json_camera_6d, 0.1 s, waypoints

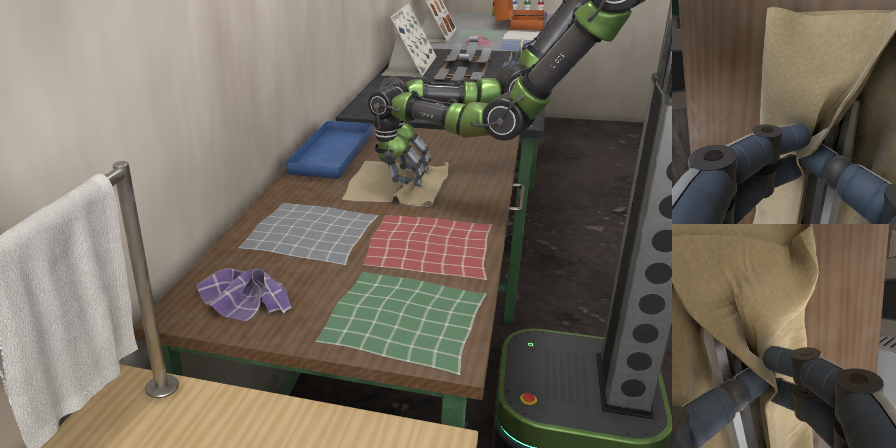R 259 -168 1893, 66 74 15, 69 -52 -50, 0, tips 0 -16 143, 12 -4 144, -12 -5 144. L 230 -124 1807, 66 74 15, -70 52 50, 0, tips 0 18 142, 12 8 143, -12 6 143. Base. Camera 1585, -3 -89 -45
{"right": {"position": [0.259, -0.168, 1.893], "rotation": [0.286, -0.432, 0.855, 0.694, -0.522, -0.496], "gripper": 0.000, "thumb": [0.000, -0.016, 0.143], "index": [0.012, -0.004, 0.144], "middle": [-0.012, -0.005, 0.144]}, "left": {"position": [0.230, -0.124, 1.807], "rotation": [-0.287, 0.432, -0.855, -0.696, 0.519, 0.496], "gripper": 0.000, "thumb": [0.000, 0.018, 0.142], "index": [0.012, 0.008, 0.143], "middle": [-0.012, 0.006, 0.143]}, "base": [0.000, 0.000, 0.000]}

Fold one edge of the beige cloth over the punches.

{"right": {"position": [0.252, -0.168, 1.896], "rotation": [0.289, -0.433, 0.854, 0.696, -0.518, -0.497], "gripper": 0.000, "thumb": [0.000, 0.006, 0.132], "index": [0.012, -0.021, 0.133], "middle": [-0.012, -0.021, 0.134]}, "left": {"position": [0.222, -0.124, 1.809], "rotation": [-0.287, 0.432, -0.855, -0.696, 0.519, 0.496], "gripper": 0.000, "thumb": [0.000, -0.001, 0.133], "index": [0.012, 0.021, 0.134], "middle": [-0.012, 0.021, 0.134]}, "base": [0.000, 0.000, 0.000]}
